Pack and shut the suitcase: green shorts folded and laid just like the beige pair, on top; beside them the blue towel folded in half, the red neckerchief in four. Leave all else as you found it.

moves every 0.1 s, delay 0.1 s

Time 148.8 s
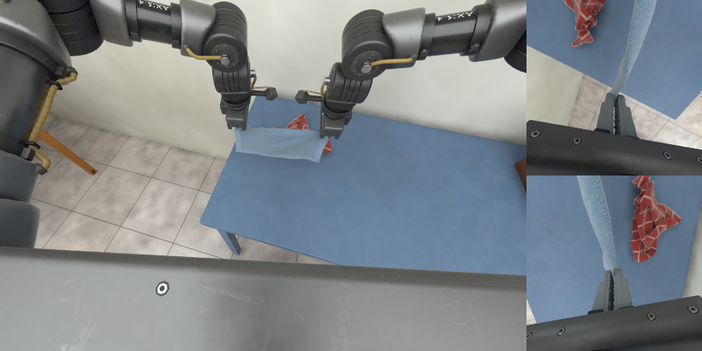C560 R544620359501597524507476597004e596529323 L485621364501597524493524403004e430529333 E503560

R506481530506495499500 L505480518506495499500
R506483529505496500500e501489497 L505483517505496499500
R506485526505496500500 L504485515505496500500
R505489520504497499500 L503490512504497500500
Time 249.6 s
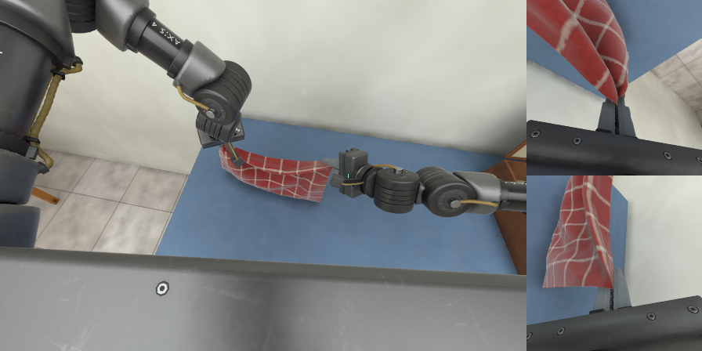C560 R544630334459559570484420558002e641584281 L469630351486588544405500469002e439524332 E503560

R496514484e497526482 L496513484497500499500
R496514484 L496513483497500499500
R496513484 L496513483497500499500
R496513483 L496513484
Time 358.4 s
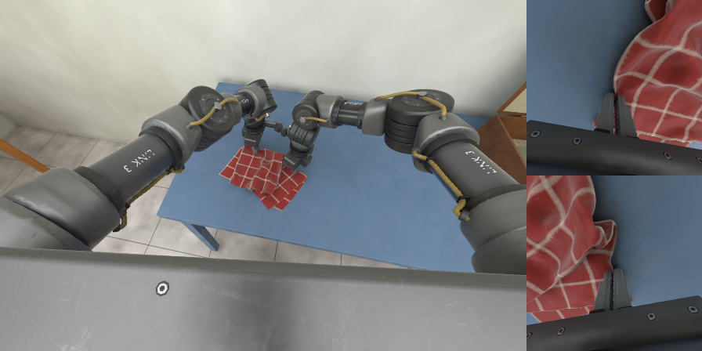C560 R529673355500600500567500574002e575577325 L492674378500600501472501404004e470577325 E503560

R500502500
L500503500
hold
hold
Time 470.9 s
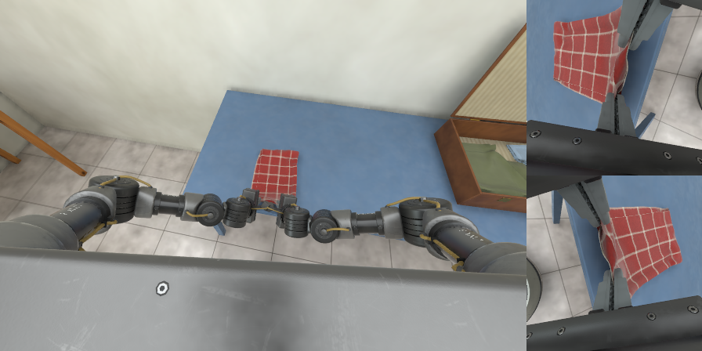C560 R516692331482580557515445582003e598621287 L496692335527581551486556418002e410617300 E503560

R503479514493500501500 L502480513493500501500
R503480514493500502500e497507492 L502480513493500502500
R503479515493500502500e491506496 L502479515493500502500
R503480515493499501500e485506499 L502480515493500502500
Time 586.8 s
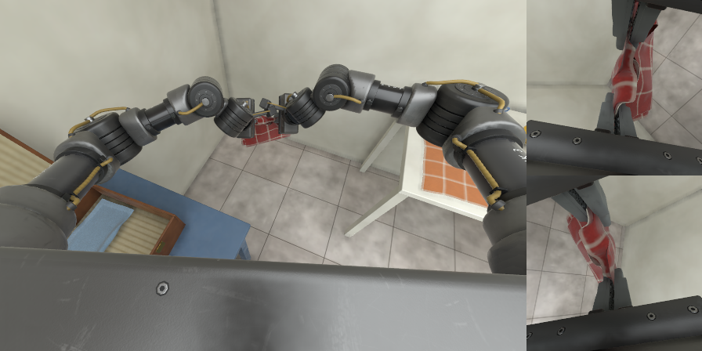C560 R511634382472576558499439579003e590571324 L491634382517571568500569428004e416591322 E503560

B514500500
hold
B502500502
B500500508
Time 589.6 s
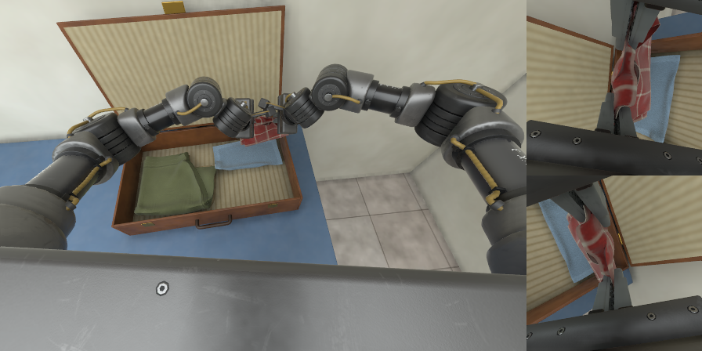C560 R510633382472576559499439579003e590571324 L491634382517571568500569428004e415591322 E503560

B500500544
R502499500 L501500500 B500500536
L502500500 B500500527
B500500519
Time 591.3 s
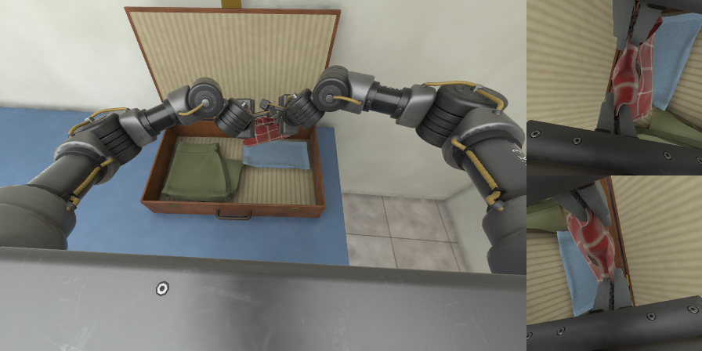C560 R510634382472576559499439579003e590573324 L491634382517571568500569428004e416592322 E503560

R500527500e500525500 L500527500e499524499
R500526500e500524499 L500526500e498524499
R500521500e500521500 L500521500e500522500
R500514499e500517501 L499514499e501519502
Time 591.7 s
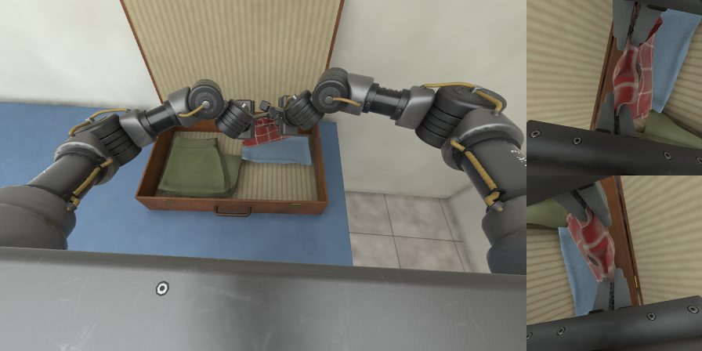C560 R510635382472576559499439579003e590573323 L491635382517571568500569428004e415593322 E503560

hold
hold
L501499500
hold
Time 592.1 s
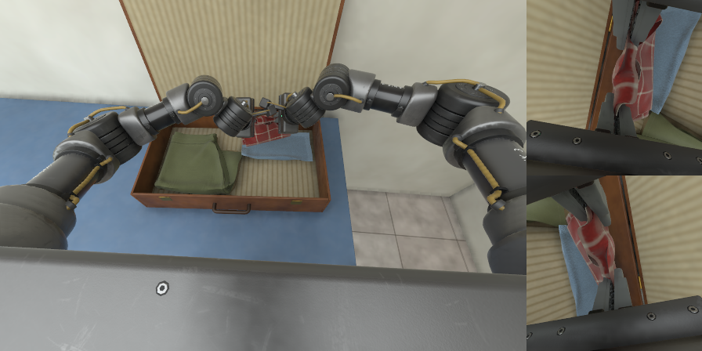C560 R510633382472576559499439579003e590571324 L491633382517571568500569428004e416590322 E503560

R500500500
hold
R500500498 L500500499499500500500
R501500494499500500500 L501500495498500500500
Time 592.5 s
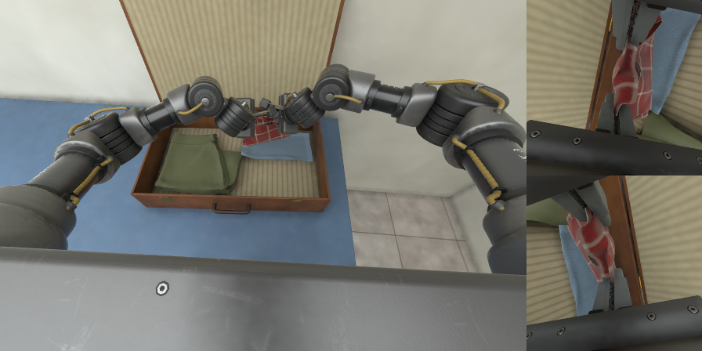C560 R511633382472576559499439579003e590571324 L491633382517571568500569428004e416591322 E503560

R503500490497500500500 L502500490496500500500
R504501485495500500500 L503501485494500500500
R504501481494501500500 L504502481493501500500
R503502477493501500500 L504502479491501500500e511490506
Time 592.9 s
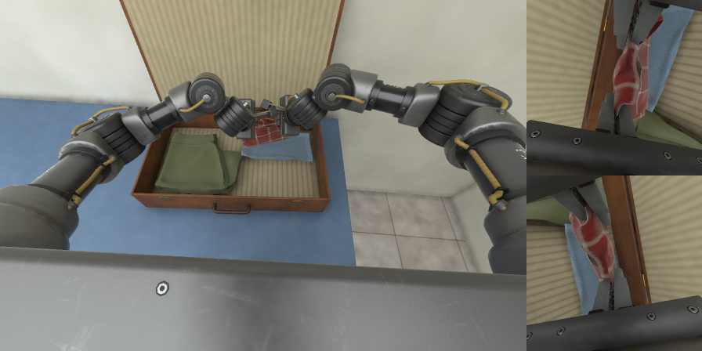C560 R512634378472579555500442582003e592571324 L492634377518575563500564424004e419591323 E503560

R503502475492501500500 L504502476490500500500e509478512
R503502474492500500500 L504501476490500501500e506467516
R504502474492500500500 L503503475490500501500e505467514
R504502474492500500500 L503502476489500501500e504469512
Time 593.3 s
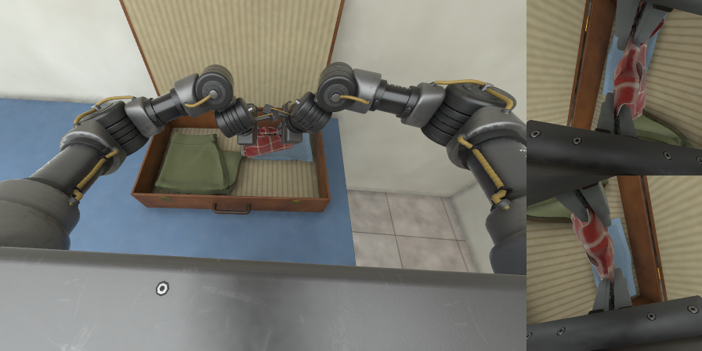C560 R513634367473584547500451587003e593570323 L494635368518583553499554416004e422581328 E503560

R503503475492501500500 L502503475489501500500e504476508
R502504475492501500500 L502503476489501500500e503479507
R502504476492501500500e501496501 L501503476489500500500e503483505
R502503476492500500500e501490502 L501503476489500501500e503483505
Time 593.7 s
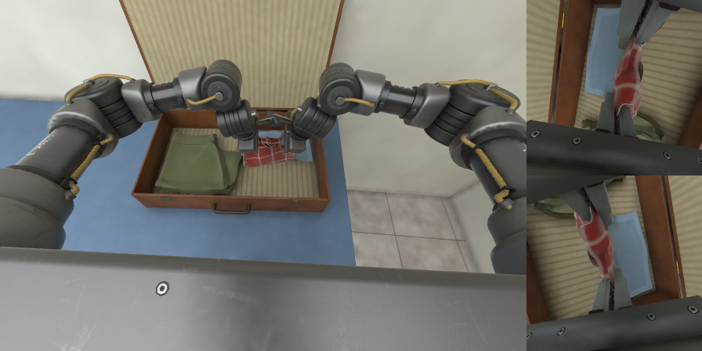C560 R514636357473588538502461592003e594570323 L495636358518590540499541409004e423572331 E503560

R502503476492500500500e500488502 L501503476490501501500e504485504
R501504476491500500500e500491502 L502504476490501500500e502485504
R500506476491500500500e500491502 L501506476491500500500e501485504
R499508477491500500500e500493502 L500508477491500500500e502489502
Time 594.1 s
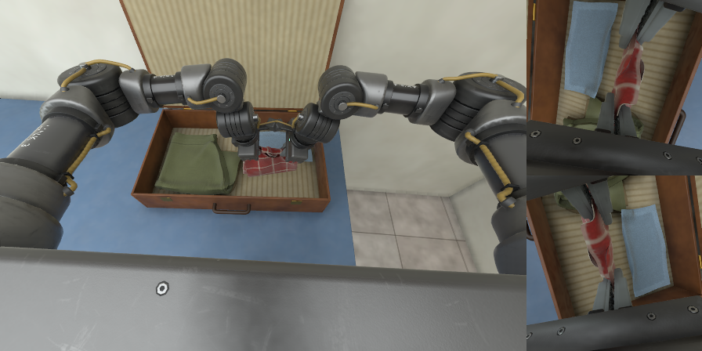C560 R515637349473592529502470595003e594567324 L495637349518594529498529404004e424567332 E503560

R499510477491500500500e500499500 L500510477491500500500e502491502
R500513476491500501500e501506499 L500512476491500500500e502494500
R500513477491500501500e501509498 L500512477491500500500e503493501
R500512480492500500500 L500511481492500500500e504494501
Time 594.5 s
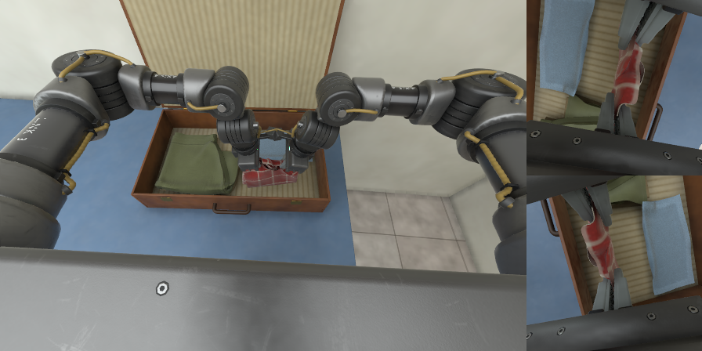C560 R515642338473595516503484599003e594567324 L496642338518597515498516401004e425563333 E503560

R500510484494500500500 L499510484493500500500e502494501
R500508488495500500500 L499508488495500500500
R500505493 L499505492497500500500
R499501497
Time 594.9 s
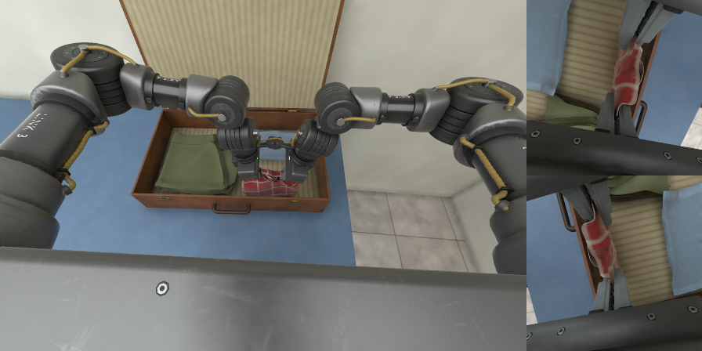C560 R515646332473596509503492600003e594569323 L496645333518598508498508400004e425562333 E503560

R500500499
hold
hold
hold
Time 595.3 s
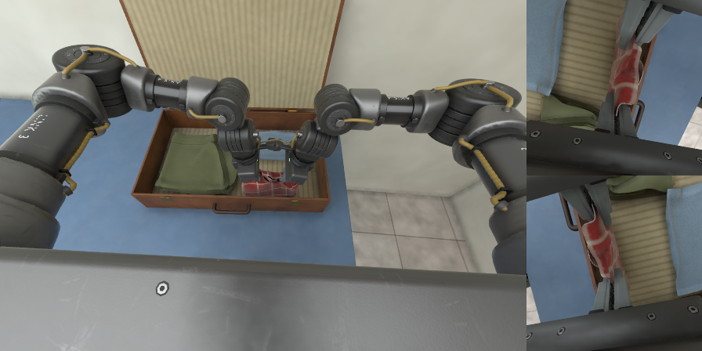C560 R515646331473596508503492600003e594570323 L496646332518598507498507400004e425562333 E503560

hold
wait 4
R500500497499500500500 L500500497
R499501494 L500501494499501500500
R499502491498499500500 L499502491
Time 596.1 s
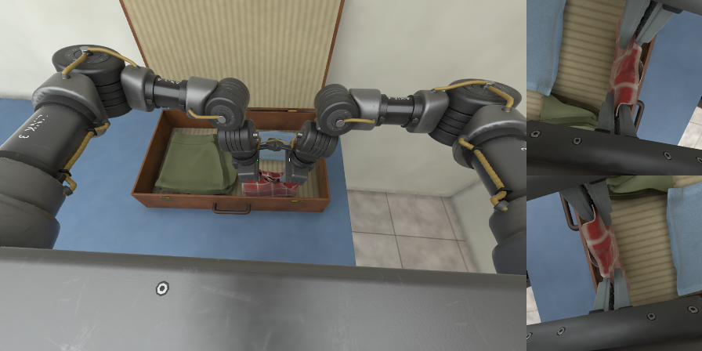C560 R515646330473596507503493600003e593570323 L496646331518598506498507400004e425562333 E503560

R499503489498499500500 L499503490498500500500
R500504490498500500500 L499505490498500501500
R500506492498500500500 L500507492498500501500
R500509496498500500500 L500509496
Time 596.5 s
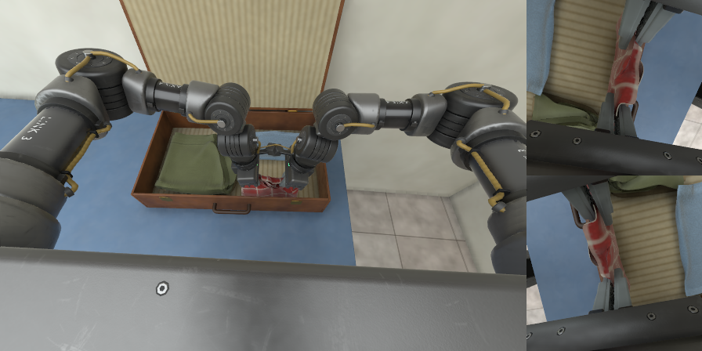C560 R515648327473596505502496600003e593572323 L495648327517598504497504400004e426564333 E503560

R500511499 L500511500499500500500
R500510503 L500510503
R500509505 L500509505
R500508508 L500508508
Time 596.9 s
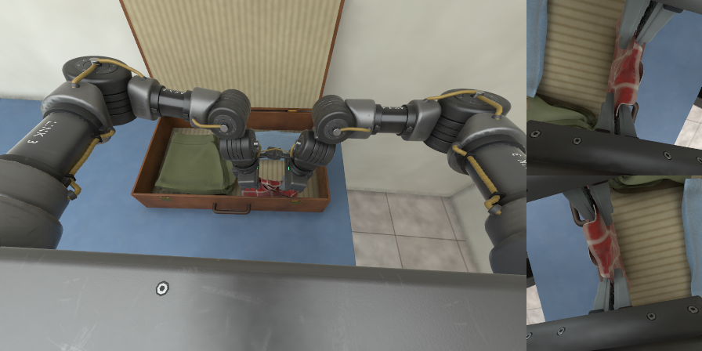C560 R515652327473596504502497600003e593574322 L495652328517598503497503400004e426567332 E503560

R500507510 L500507510
R501507511 L500506511
R501507510 L501507511
R500507510 L501507510
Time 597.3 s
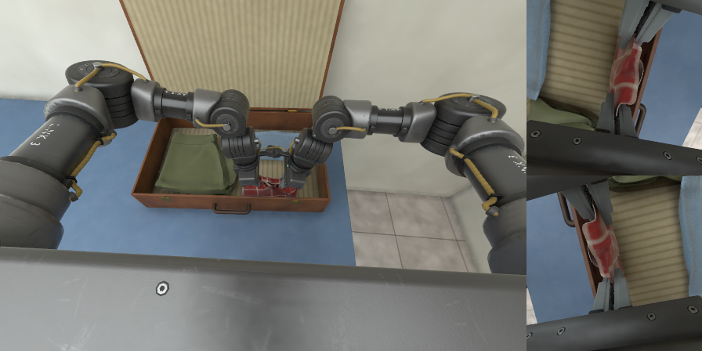C560 R515655331473596504502497600003e593576322 L495655332517598503497503400004e426568332 E503560

R500507510 L501508509
R500507509 L500508509
R500508509 L500508509
R500508509 L500507509
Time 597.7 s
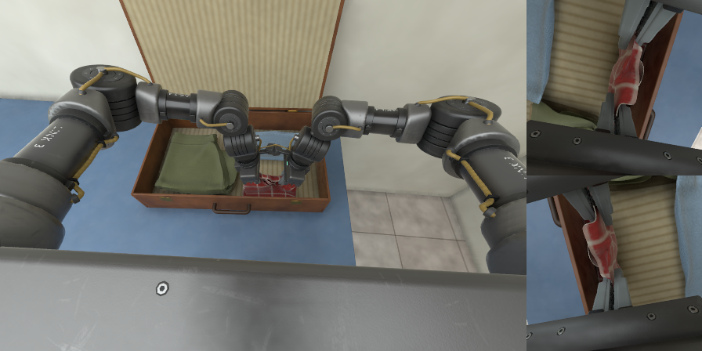C560 R515658336473596504502497600003e592577322 L496658336517598503497503400004e426571332 E503560

R500508509 L500507509
R501507509 L500508509
R501508509 L500508509
R501508509499500500500 L501508509
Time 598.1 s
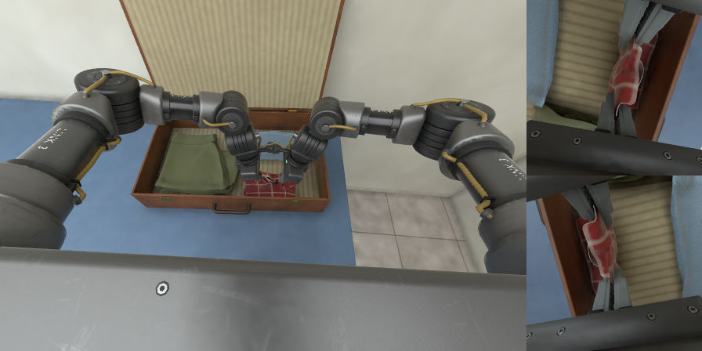C560 R515662339473596504502497600003e591579321 L496662340517598503497503400004e427572331 E503560

R500508509 L501508509
R500508509 L500508509499500500500
R500508508 L500507509
R500508508 L500507509
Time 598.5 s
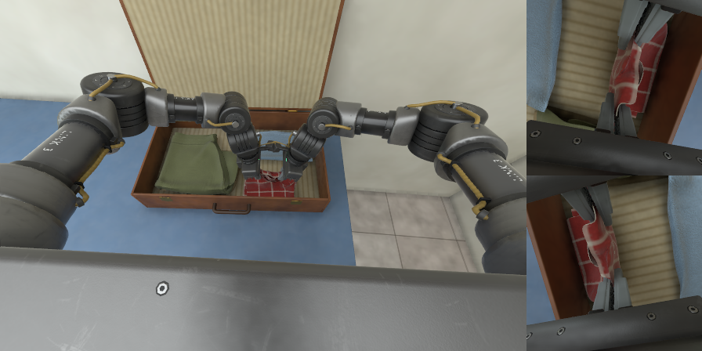C560 R515665343473596503502498600003e589580321 L496665344517599502497502400004e429574331 E503560

R500508509499500501500 L500508508
R500507509 L500508509
R501507509499500500500 L501508509499500500500
R501508508 L501508509
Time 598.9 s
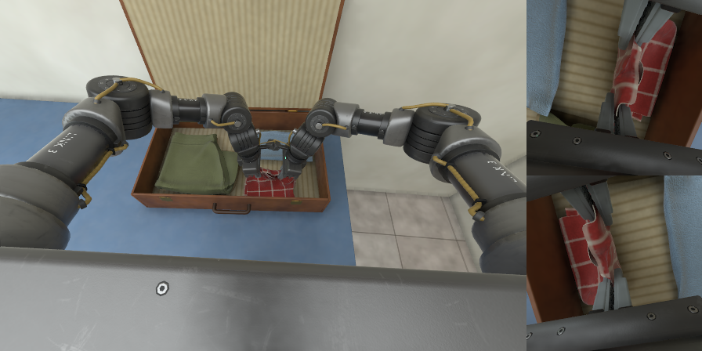C560 R515668346472596502502499600003e587581321 L496668347517599502497502400004e430575331 E503560

R500509508 L500509508
R500508508 L500509508
R500508508499500500500 L500508508499500500500
R501507508 L500507507
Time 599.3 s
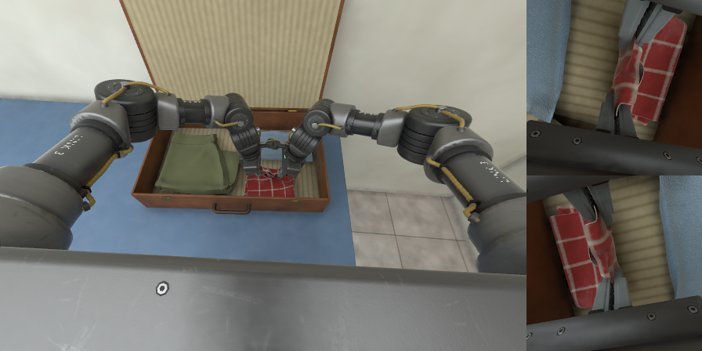C560 R515671350472596501502499600003e585582322 L496672350517599501497501400004e432577330 E503560

R501507507 L500506507
R500505505 L500505505
R499504502 L500503503
R500502501 L500502501
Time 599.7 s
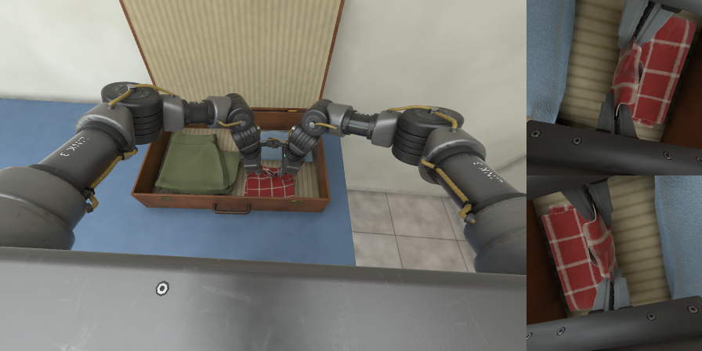C560 R515674352472596500502500600003e582583322 L496674353517599500497500400004e434578330 E503560

hold
hold
hold
R500500501499500500500 L500501501499500500500
R500501502 L500502502498500500500
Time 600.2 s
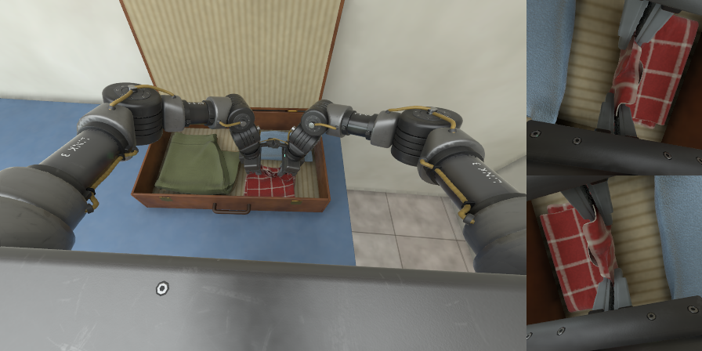C560 R515674353472596500502500600003e582584322 L496674353517599500497500400004e434578330 E503560

R500503504498500500500 L501503504497499500500
R500505505497500500500 L501505505497499500500
R500506506496501500500 L501506506497500500500
R500507507496500500500 L500507506496500500500
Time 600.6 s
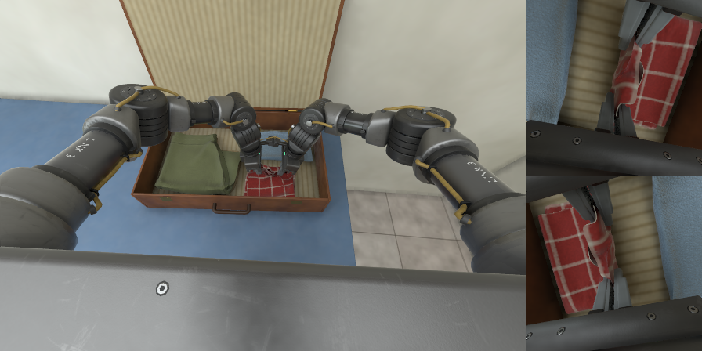C560 R515676354472596497502504600003e579584322 L496676355517598496498496400004e437579330 E503560

R501507507496500500500 L500507506496500500500
R500507507496500500500 L500508506496500500500
R500507506496500500500 L500507506496500500500
R500506505497500500500 L500506506497500500500
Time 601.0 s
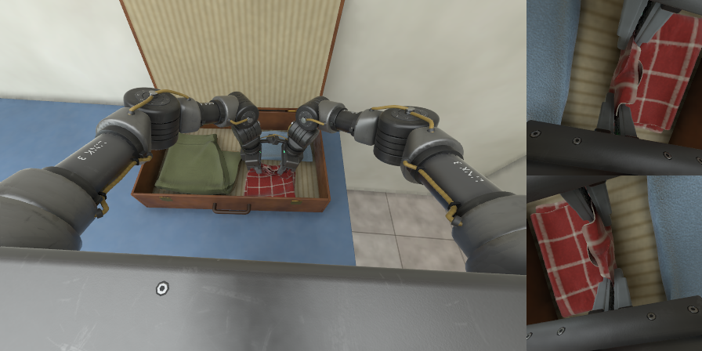C560 R516679357472596491502510600003e572584322 L496679357517598490498491400004e443580329 E503560

R500505503 L500504504498500500500
R501503502499500500500 L500503502
R500502501499500500500 L500502501499500501500
hold
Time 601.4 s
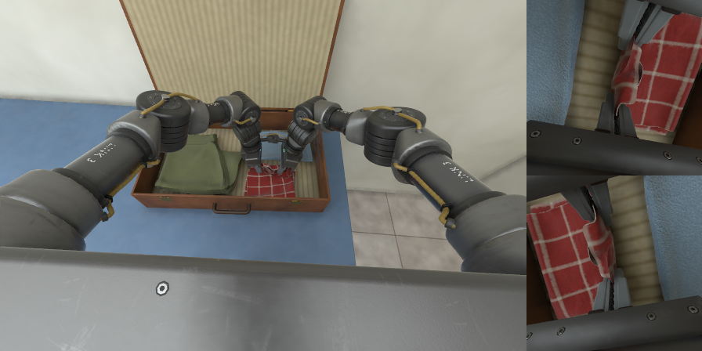C560 R516681359472595489502512599003e566585323 L496681359517598488498488401004e449582328 E503560

L500500500
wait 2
R501500501500500500510 L500500501
R501500503501500500513 L500500502501500499513
R500500505502500500500 L501500504502500499500
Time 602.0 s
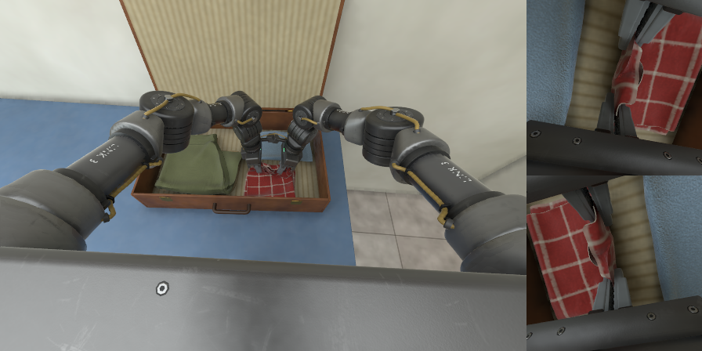C560 R516681359472595489502512599003e566585323 L496681359517598487498487401004e450582328 E503560

R500500506503500500524 L500499506503500500525
R500499507503500500500 L500498507503500500500
R501498508504500500510 L500498508504500500510
R501497509504500500500 L501498509504500499500
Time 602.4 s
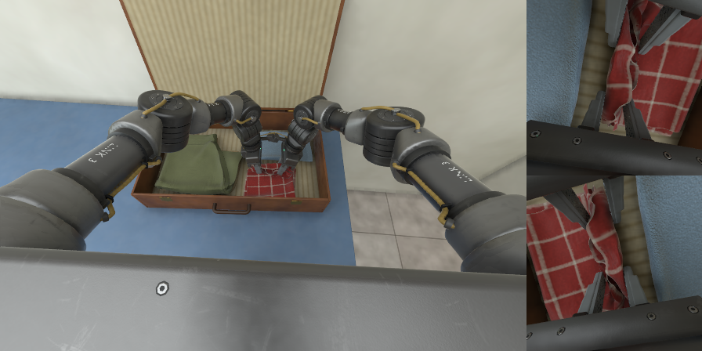C560 R516681362472596492502509600036e566585323 L496681362517598491498491400035e449581328 E503560

R500497508505500500506 L501497509504500500507
R500497509504500500500 L500497509504500500500
R500498508504500500500 L500498508504500500500
R500499508503500500500 L500498508503500500500
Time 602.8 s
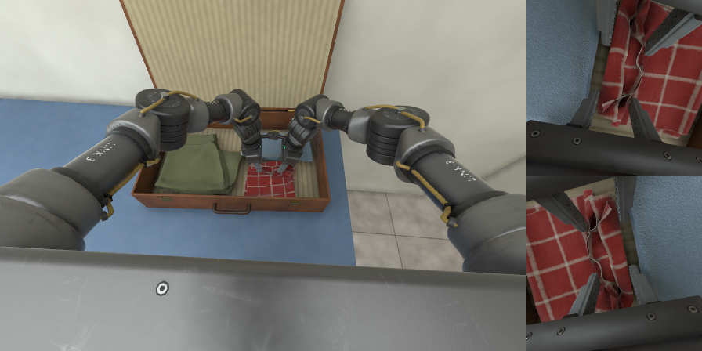C560 R516680365472596498502503600045e568584323 L496680365517598496498496400046e448581328 E503560

R500499508502500500503 L500498509503500500500
R500499509502500500500 L500499509
R500499508502500500500 L500499508502499500504
R501499507502500499500 L501499507502499500500
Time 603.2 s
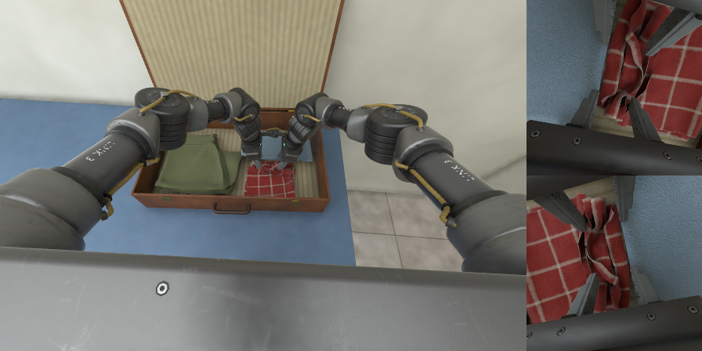C560 R516679369472596501502499600048e566584323 L496679369518598500498500400046e449580328 E503560

R501499506502500499500 L501499507502500500500
R500500505 L500500505
R500500503501500500503 L500500503501500500500
hold
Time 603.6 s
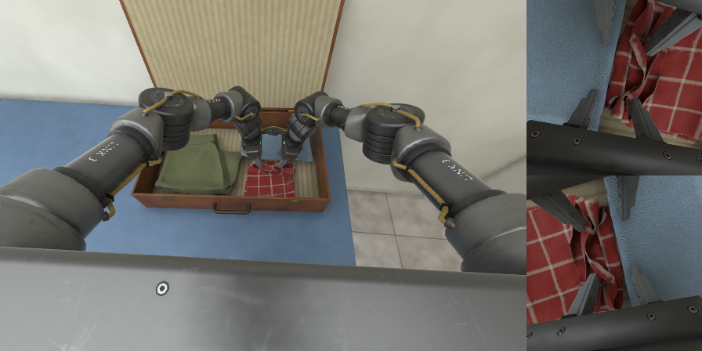C560 R516679371473596503502497600048e565583323 L496679371518598502498502400050e450580328 E503560

R500500501
hold
hold
hold
